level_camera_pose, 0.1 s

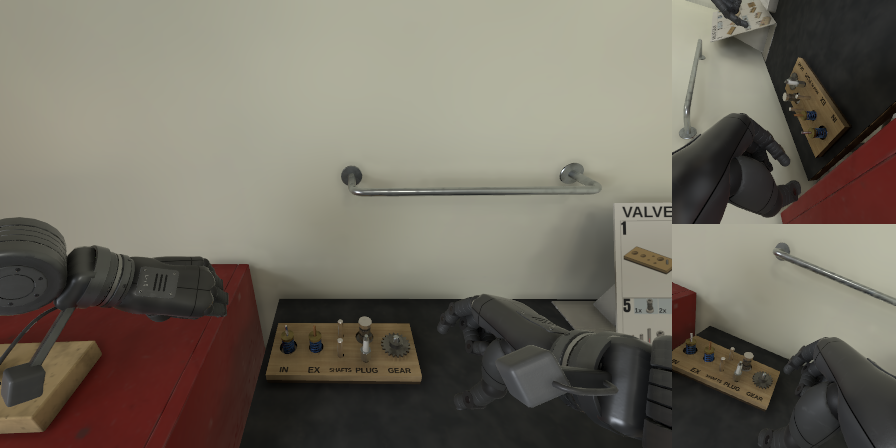R 132 318 241, -33 91 26, 3 -26 96, 47, tips 14 4 124, 15 89 125, 7 44 74, -10 40 66, -22 39 60. L -201 333 338, -4 82 57, -100 0 -6, 9, tips 15 -30 124, 15 -64 126, 7 -44 74, -10 -40 66, -21 -39 60. Base. Head 9 20. Camera 500, -1 48 88, 100 2 0
R533579310467591526503474596047t500500500i500500500m500500500r500500500l500500500 L450583335496582557400500494009t500500500i500500500m500500500r500500500l500500500 B500500500 E500500

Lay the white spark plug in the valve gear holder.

R533579310467591525503474596047r500501499 L449583334496582557400500494011t500502500i500500499
